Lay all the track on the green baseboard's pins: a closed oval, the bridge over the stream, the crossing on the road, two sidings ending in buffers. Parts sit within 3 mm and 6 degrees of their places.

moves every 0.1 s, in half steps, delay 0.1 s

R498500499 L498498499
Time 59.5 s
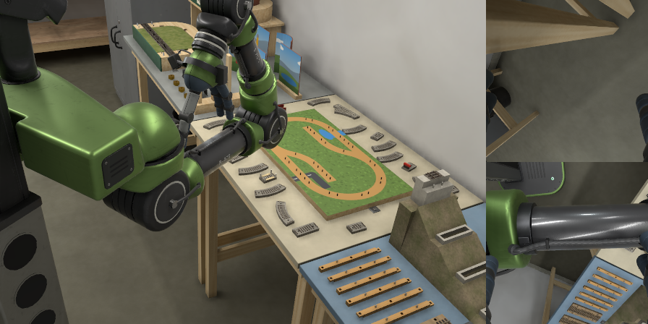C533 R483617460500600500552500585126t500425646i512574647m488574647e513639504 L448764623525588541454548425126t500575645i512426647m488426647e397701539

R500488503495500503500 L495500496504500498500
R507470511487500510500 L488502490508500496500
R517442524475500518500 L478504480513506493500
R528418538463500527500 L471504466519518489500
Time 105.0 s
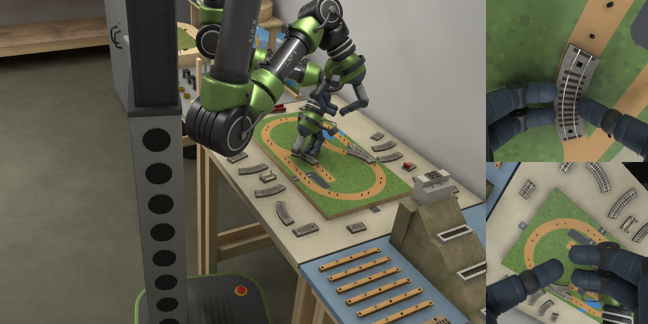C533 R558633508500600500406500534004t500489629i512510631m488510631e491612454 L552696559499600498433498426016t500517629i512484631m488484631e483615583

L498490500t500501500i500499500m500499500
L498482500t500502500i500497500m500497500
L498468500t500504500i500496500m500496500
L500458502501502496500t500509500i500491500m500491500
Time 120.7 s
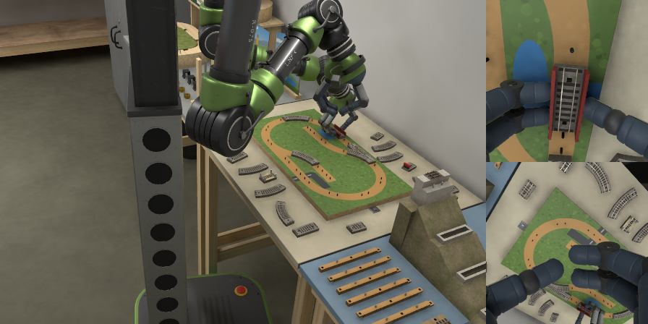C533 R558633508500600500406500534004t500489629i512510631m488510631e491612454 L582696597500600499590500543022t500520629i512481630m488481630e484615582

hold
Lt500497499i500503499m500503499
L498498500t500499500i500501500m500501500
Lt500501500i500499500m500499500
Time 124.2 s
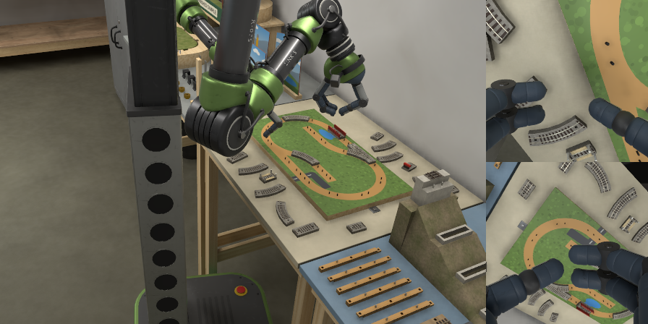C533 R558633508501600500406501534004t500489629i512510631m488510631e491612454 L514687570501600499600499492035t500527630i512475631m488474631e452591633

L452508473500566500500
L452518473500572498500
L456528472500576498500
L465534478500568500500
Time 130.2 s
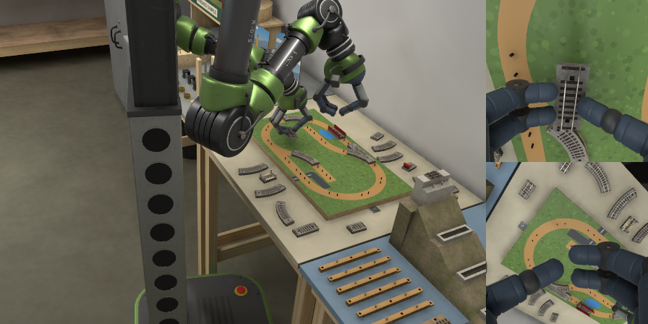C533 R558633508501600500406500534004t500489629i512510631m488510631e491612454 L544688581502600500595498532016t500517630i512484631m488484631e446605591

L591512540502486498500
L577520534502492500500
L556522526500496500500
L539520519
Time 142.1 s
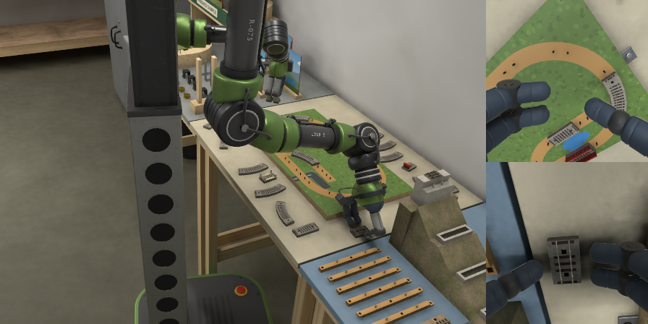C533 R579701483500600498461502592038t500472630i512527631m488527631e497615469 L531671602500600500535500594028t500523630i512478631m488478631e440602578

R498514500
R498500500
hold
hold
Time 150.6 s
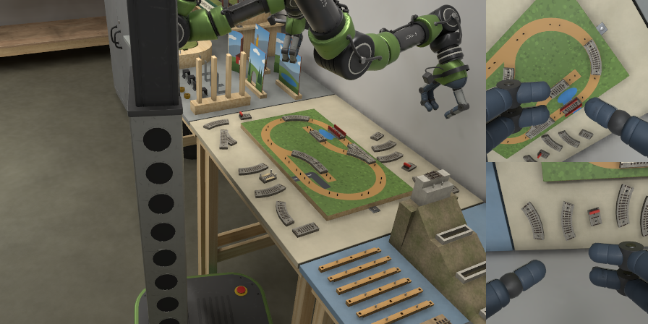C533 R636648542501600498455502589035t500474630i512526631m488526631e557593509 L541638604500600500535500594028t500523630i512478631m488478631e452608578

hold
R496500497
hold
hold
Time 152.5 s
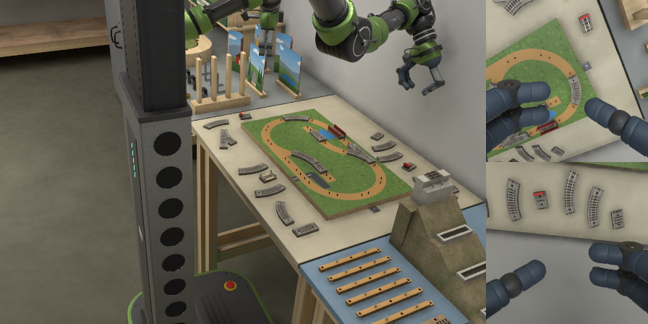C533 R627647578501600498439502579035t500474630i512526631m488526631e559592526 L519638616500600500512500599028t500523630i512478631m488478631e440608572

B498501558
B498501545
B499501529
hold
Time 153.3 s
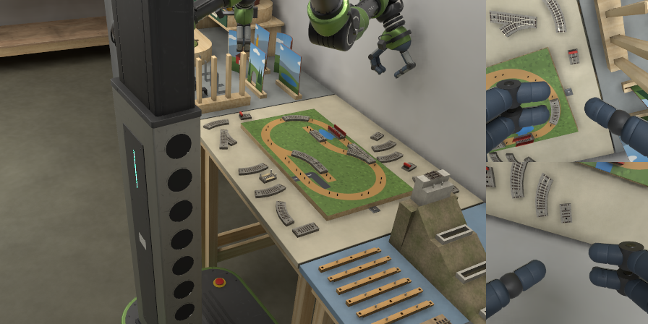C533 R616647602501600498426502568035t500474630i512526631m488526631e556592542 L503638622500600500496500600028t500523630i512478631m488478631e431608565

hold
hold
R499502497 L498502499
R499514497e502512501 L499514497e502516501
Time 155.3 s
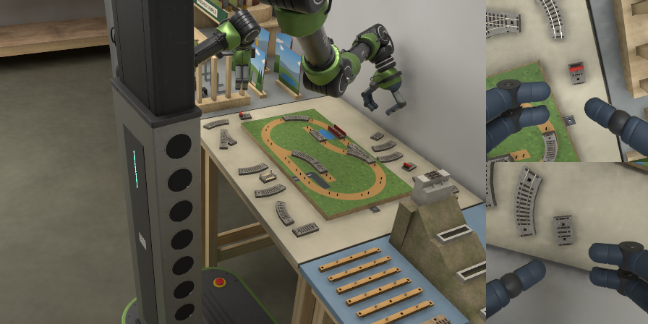C533 R616679602501600499426502568035t500474630i512526631m488526631e556622542 L503670622500600500496500600028t500523630i512478631m488478631e431639564

hold
R498500496
hold
hold
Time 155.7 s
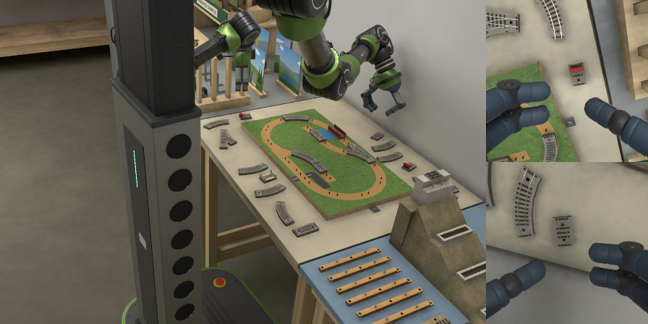C533 R616680602501600499426502568035t500474630i512526631m488526631e556625542 L503671622500600500496500600028t500523630i512478631m488478631e431641565

R502520497
R505542496
R508570495
R508584495
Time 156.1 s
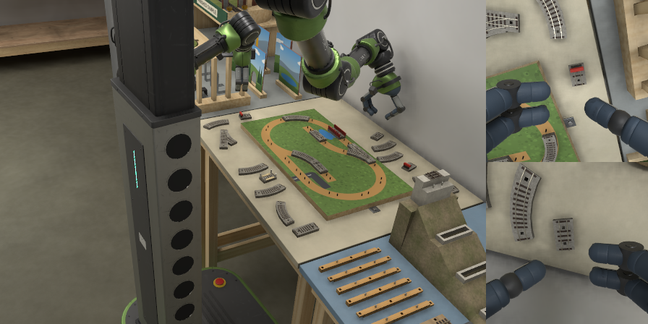C533 R616684602501600498426502568035t500474630i512526631m488526631e556625542 L503671622500600500496500600028t500523630i512478631m488478631e431641565

R503566495
hold
hold
hold
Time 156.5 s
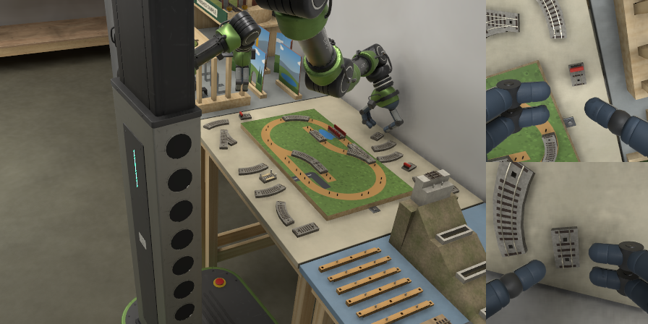C533 R617695602501600498426502568035t500474630i512526631m488526631e557623543 L503671622500600500496500600028t500523630i512478631m488478631e431641565

hold
R499510497500502500500
R499522497
R499528497
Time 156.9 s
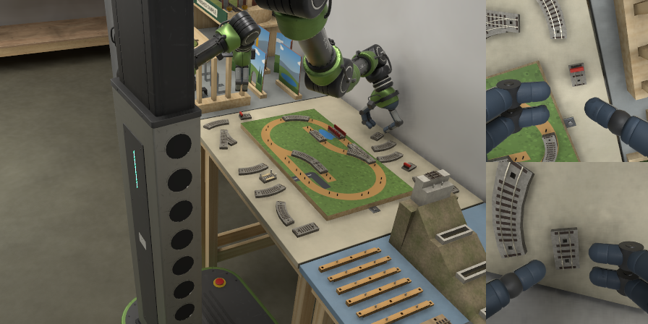C533 R617696601501600498427502568035t500474630i512526631m488526631e557623543 L503671622500600500496500600028t500523630i512478631m488478631e431641565

R499526497
R498520499501500498500
R497514498
R498506499
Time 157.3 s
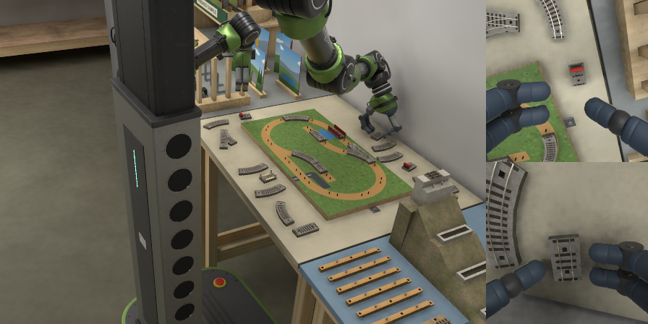C533 R617700601501600498427502568035t500474630i512526631m488526631e558622544 L503671622500600500496500600028t500523630i512478631m488478631e431641565

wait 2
R499498497
hold
Rt500504500i500495500m500495500 L498498499
Rt500505500
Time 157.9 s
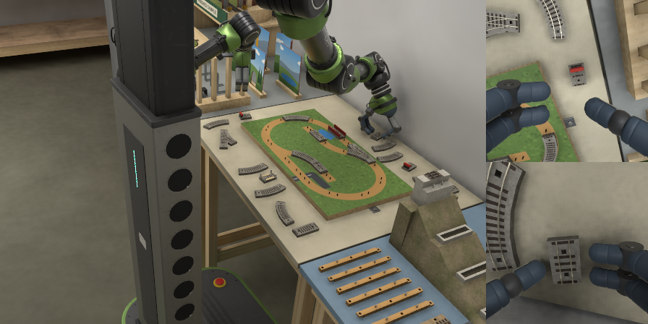C533 R617701601502600499427502568035t500474630i512526631m488526631e558622544 L503671622500600500496500600028t500523630i512478631m488478631e431641565

Rt500505500i500495500m500495500
Rt500505500i500495500m500495500
Rt500505500i500495500m500495500
Rt500505500i500495500m500495500
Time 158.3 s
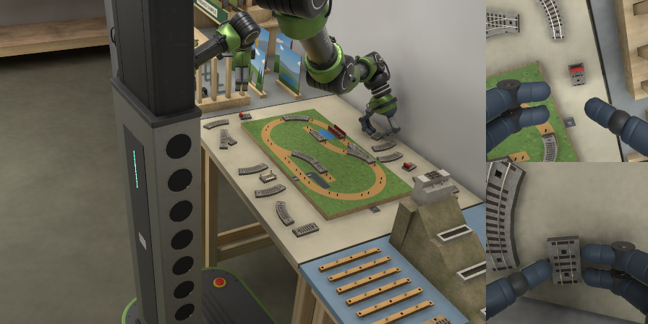C533 R617701601502600499427502568022t500480630i512520631m488520631e558622544 L503671622500600500496500600028t500523630i512478631m488478631e431641564

Rt500505500i500495500m500495500
Rt500505500i500499500m500499500
Rt500503500
Rt500503498i500497498m500497498
Rt500504497i500494497m500494497
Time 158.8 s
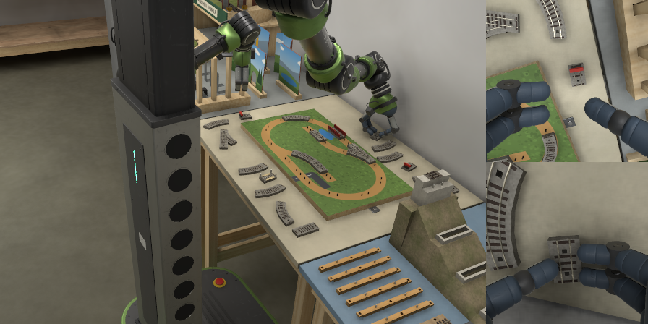C533 R617701601502600499427502568016t500484630i512517631m488517631e558622544 L502671622500600500496500600028t500523630i512478631m488478631e431641564

Rt500506495i500492496m500492496
Ri500493497m500493497
R499494497t500507496
R499484497
R499468497
R498456496500498500500
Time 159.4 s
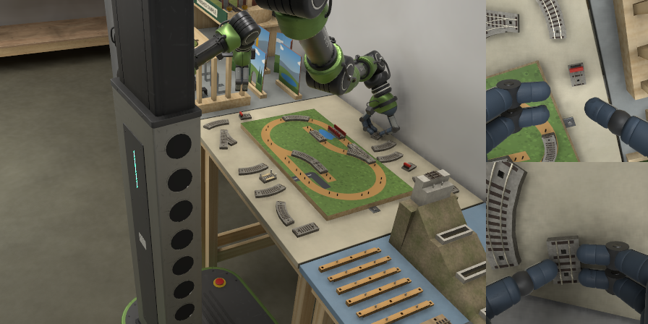C533 R617699601502600499427502568016t500484629i512516631m488516631e558622544 L503671622500600500496500600028t500523630i512478631m488478631e431641564

R488448492500488500500
R476446485500476500500
R461454475500456500500
R446466466500440500500
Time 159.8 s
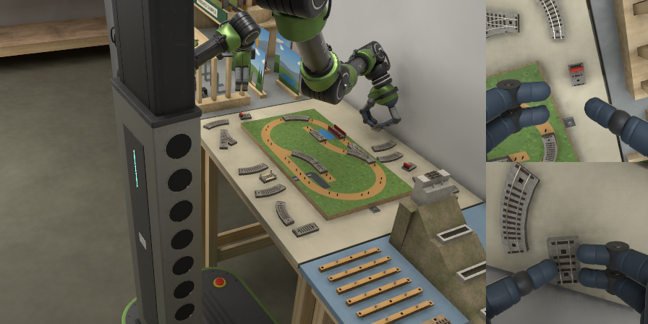C533 R615691600502600499421502562016t500484629i512516631m488516631e555626540 L503671622500600500496500600028t500523630i512478631m488478631e431641564

R433482457499424502500
R423492453500412500500
R418500450500406500500
R418506450500404500500
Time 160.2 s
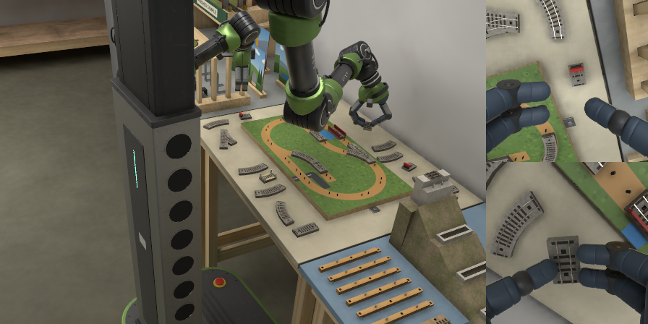C533 R603688593502600500402502520016t500484629i512516631m488516631e543639525 L502671622500600500496500600028t500523630i512478631m488478631e431641564

R426512453500414500500
R438520460500426500500
R453524470500444500500
R466522479500460500500
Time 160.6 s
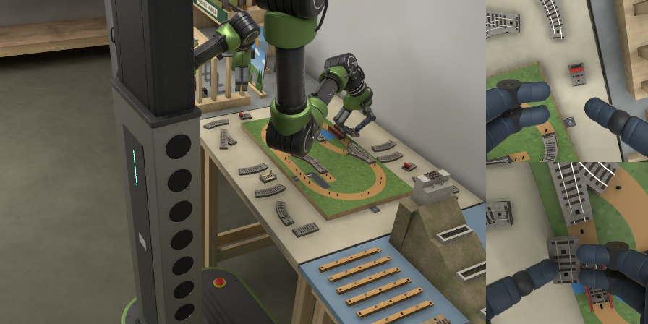C533 R591690586502600500405502470016t500484629i512516631m488516631e532646507 L502671622500600500496500600028t500523630i512478631m488478631e431641565

R480514487500478500500
R490506494502490501500
hold
hold
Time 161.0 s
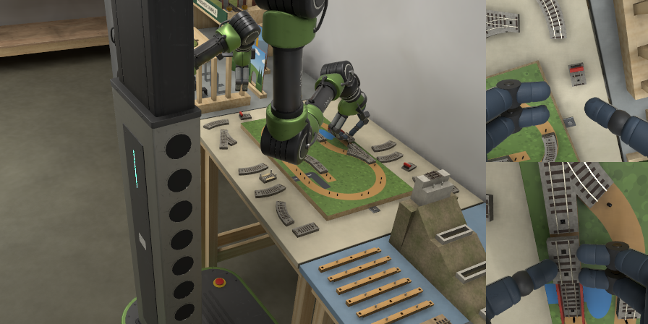C533 R587692584502600501410502457016t500484629i512516631m488516631e529647501 L503671622500600500496500600028t500523630i512478631m488478631e431641565

hold
R498504499
R498508499
R498510499
R498510499
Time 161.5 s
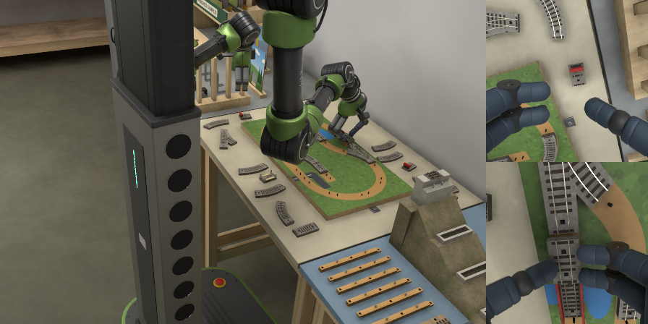C533 R587693584502600501410502457016t500484629i512516631m488516631e529647501 L503671622500600500496500600028t500523630i512478631m488478631e431641565

R498510499
R498510499
R499508497
R499506497
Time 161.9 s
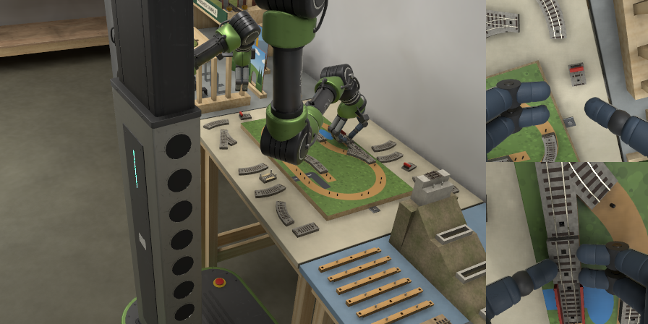C533 R587695584502600501410502457016t500484629i512516631m488516631e529647501 L503671622500600500496500600028t500523630i512478631m488478631e431641565

R499504497
R498502499
hold
hold
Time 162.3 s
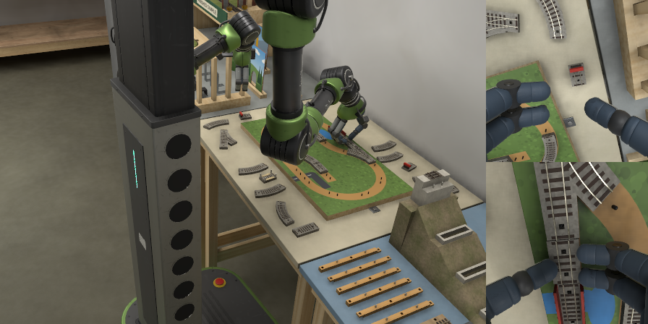C533 R587696584502600501410502457016t500484629i512516631m488516631e529647501 L503671622500600500496500600028t500523630i512478631m488478631e431641565

Rt500504499i500497499m500497499
R498498499t500501500i500499500m500499500
Rt500498500i500502500m500502500
Rt500497500i500503500m500503500
Rt500495500i500505500m500505500
Rt500492500i500508500m500508500
Rt500492500
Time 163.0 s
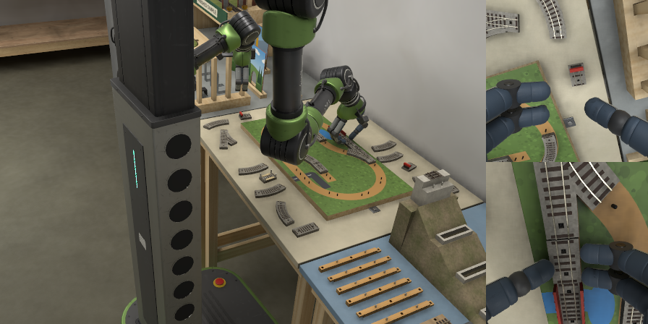C533 R587696584502600501410502457023t500480629i512520631m488520631e529647501 L503671622500600500496500600028t500523630i512478631m488478631e431641565

hold
hold
hold
R499494497
R499486497
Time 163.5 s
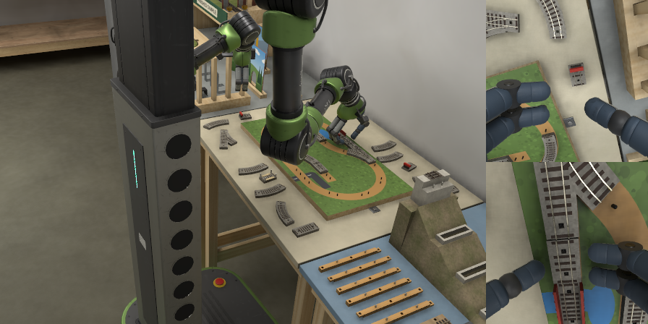C533 R587696584502600501410502457035t500473629i512525631m488525631e529647501 L503671622500600500496500600028t500523630i512478631m488478631e431641565

R499474497
R498462499
R503458499498506499500
R512466500500516500500
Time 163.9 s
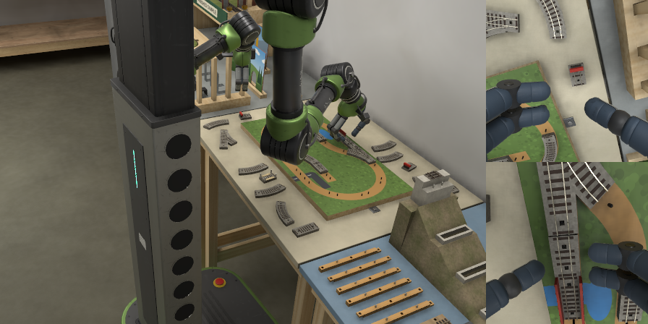C533 R587693584502600501410502457035t500473629i512526631m488526631e529647501 L503671622500600500496500600028t500523630i512478631m488478631e431641565

R526478500500534500500
R538488500500552500500
R549492501500568500500
R561494501500582500500
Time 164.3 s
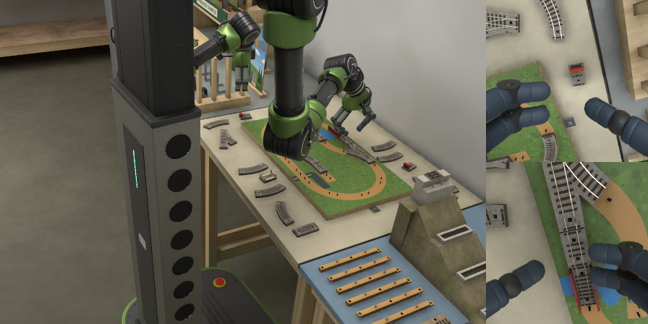C533 R591688584502600501404502473035t500473629i512526631m488526631e531647505 L503671622500600500496500600028t500523630i512478631m488478631e431641565

R568496501500592500500
R573498501500596500500
R570500502498596499500
R570502502498596499500
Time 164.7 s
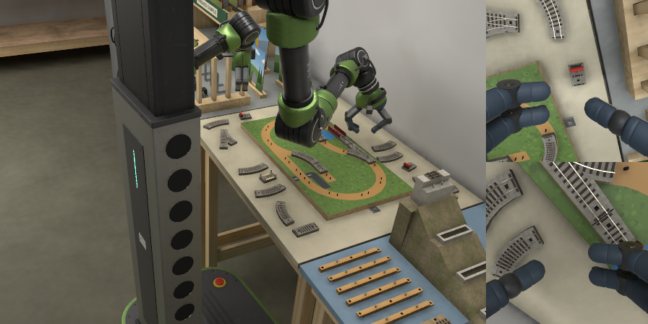C533 R602688585501600500403501525035t500473629i512526631m488526631e539643516 L503671622500600500496500600028t500523630i512478631m488478631e431641565

R565510501498590499500
R561522501500580500500
R548532500500564500500
R536532499501548498500
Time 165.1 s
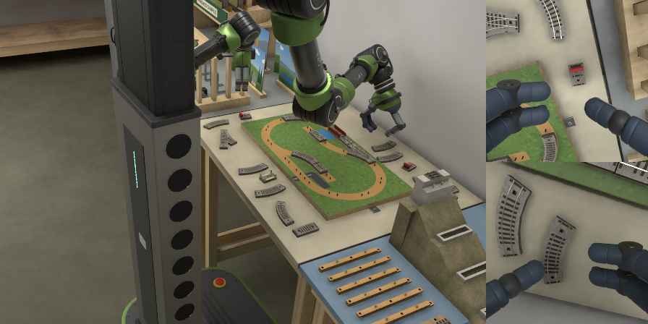C533 R614690585501600499431502572035t500473629i512526631m488526631e551635529 L503671622500600500496500600028t500523630i512478631m488478631e431641565

R521524497499532497500
hold
R501502498
hold
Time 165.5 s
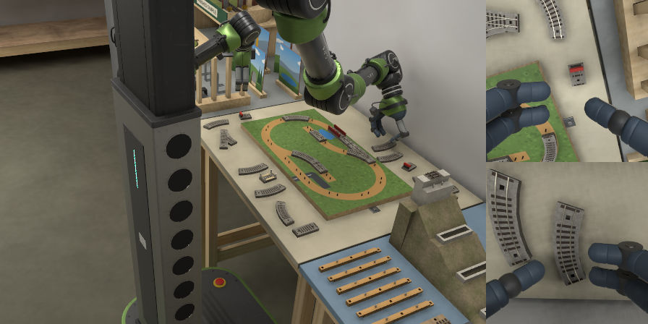C533 R619694585502600498449503586035t500473629i512526631m488526631e557630533 L503671622500600500496500600028t500523630i512478631m488478631e431641564

hold
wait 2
R498512499
R498522499502500501500
R498530499
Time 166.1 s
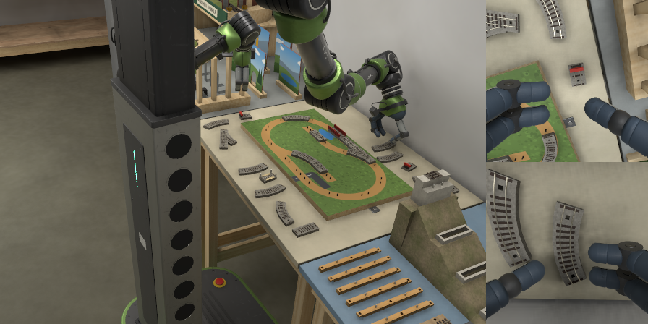C533 R619695585502600498449503586035t500473629i512526631m488526631e557630534 L503671622500600500496500600028t500523630i512478631m488478631e431641564

R499526497
R499520497
R499514497500500500500
hold
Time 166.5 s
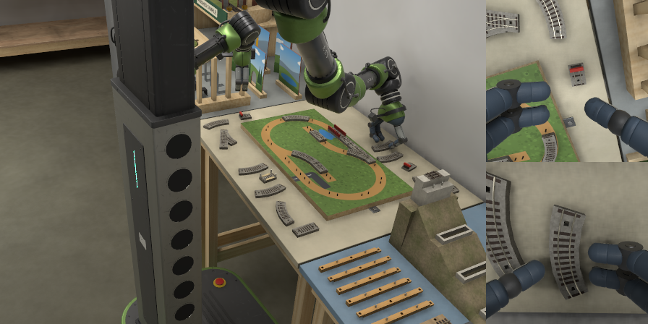C533 R619700585501600498449502586035t500473629i512526631m488526631e557629534 L503671622500600500496500600028t500523630i512478631m488478631e431641564

hold
hold
Rt500504500i500495499m500495499
Rt500505500i500494499m500494499
Rt500505500
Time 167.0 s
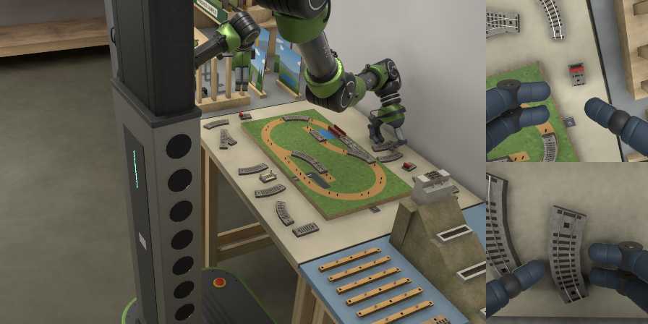C533 R619701585501600498449502586034t500474629i512525631m488525631e558629534 L503671622500600500496500600028t500523630i512478631m488478631e431641564

Rt500505500i500495500m500495500
Rt500505500i500495500m500495500
Rt500505500i500495500m500495500
Rt500505500i500495500m500495500
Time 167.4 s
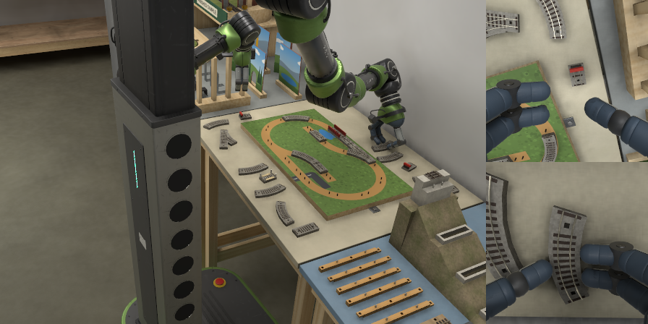C533 R619701585501600498449502586021t500480629i512518630m488518631e558629534 L503671622500600500496500600028t500523630i512478631m488478631e431641564

Rt500501500i500499500m500499500
Rt500502498i500498498m500498498
Rt500505496i500496497m500496497
Rt500506496
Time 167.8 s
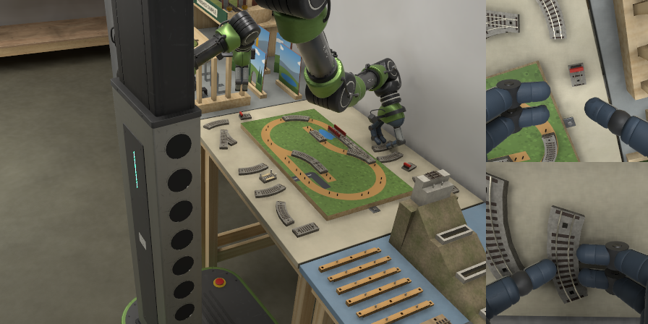C533 R619701585501600498449502586017t500482629i512516631m488516631e558629534 L502671622500600500496500600028t500523630i512478631m488478631e431641564

R498492499t500507497i500495498m500495498
R498484499
R498470499
R498456499500498500500
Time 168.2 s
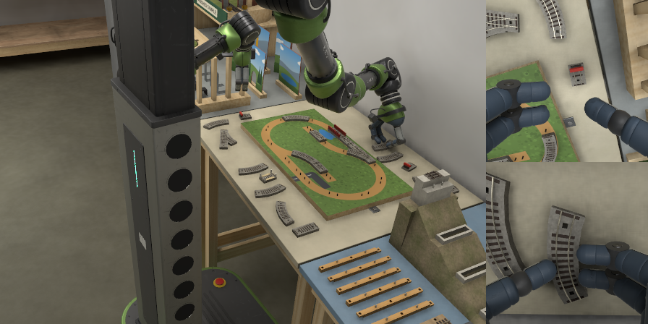C533 R619699585501600498449502586017t500482629i512516630m488516630e557629534 L503671622500600500496500600028t500523630i512478631m488478631e431641564

R491446504500490500500
R480442509500478500500
R463454517500460500500
R449466524500446500500
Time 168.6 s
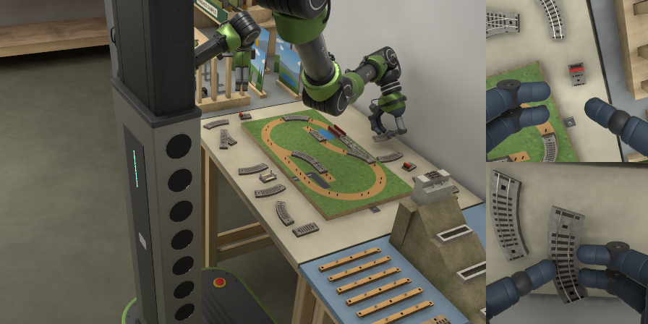C533 R617691586501600499443502582017t500483629i512516630m488516630e555631533 L503671622500600500496500600028t500523630i512478631m488478631e431641564

R436482533500430500500
R428492539502420501500
R422498540502414501500
R421498542502414501500
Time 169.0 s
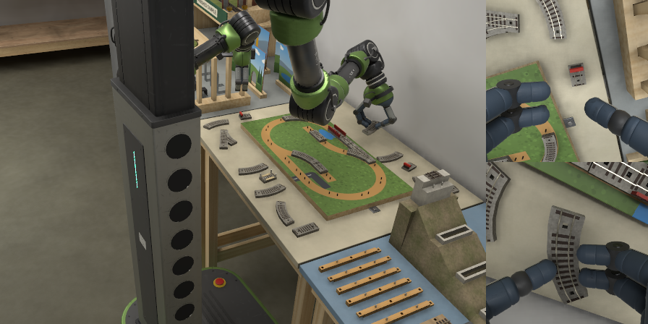C533 R606688593501600499414501551017t500483629i512516630m488516630e547636529 L502671622500600500496500600028t500523630i512478631m488478631e431641564

R422498540500414500500
R422500540500414500500
R422500540500412500500
R423500543502412501500
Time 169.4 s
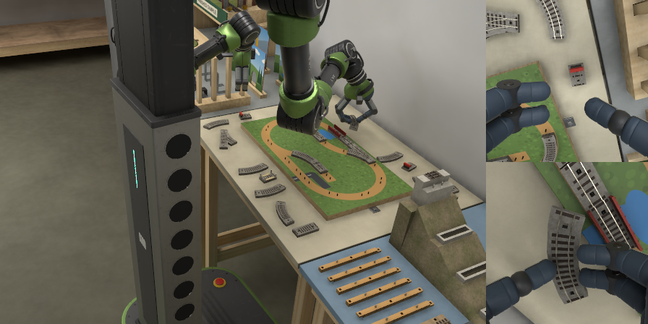C533 R595687599501600499400501508017t500483629i512516630m488516630e539640523 L502671622500600500496500600028t500523630i512478631m488478631e431641565

R423500543503412499500
R424504542503414499500
R430512536503422499500
R440520531502434501500
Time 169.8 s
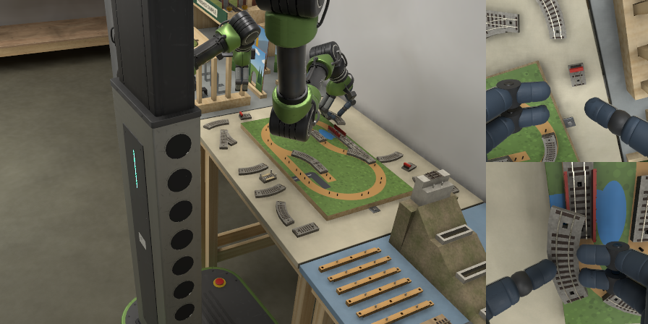C533 R579688608502600501413502451017t500483629i512516630m488516630e534643519 L502671622500600500496500600028t500523630i512478631m488478631e431641565

R454522523502450501500
R469520516500464500500
R481514507500480500500
hold
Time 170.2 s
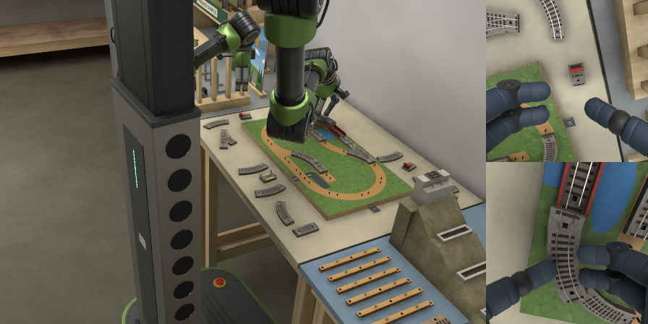C533 R572692612501600501432502427017t500483629i512516630m488516631e532644517 L503671622500600500496500600028t500523630i512478631m488478631e431641565

R497500498502498501500
hold
hold
R499504497503500499500
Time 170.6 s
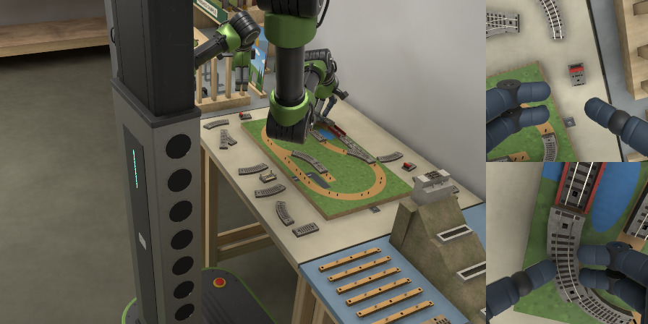C533 R571692612501600501433502426017t500483629i512516630m488516631e532644517 L503671622500600500496500600028t500523630i512478631m488478631e431641565

R498508496504500500500
R498512496
R499510497503502499500
R499510497
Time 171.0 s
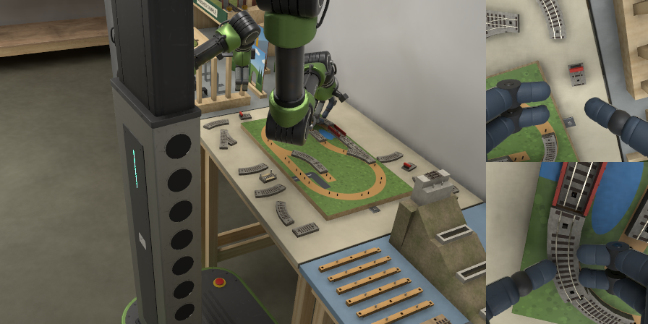C533 R571694612501600503433503426017t500483629i512516630m488516631e531644516 L502671622500600500496500600028t500523630i512478631m488478631e431641565

R498508499
R498508499
R498506499
R499504497
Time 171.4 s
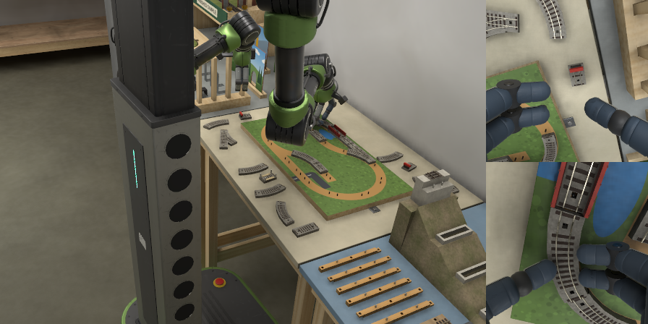C533 R571696612501600504433504426017t500483629i512516630m488516631e531644515 L503671622500600500496500600028t500523630i512478631m488478631e431641565

hold
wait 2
Rt500503499i500497499m500497499
Rt500500499i500499500m500499500
R498496499t500498500i500502500m500502500
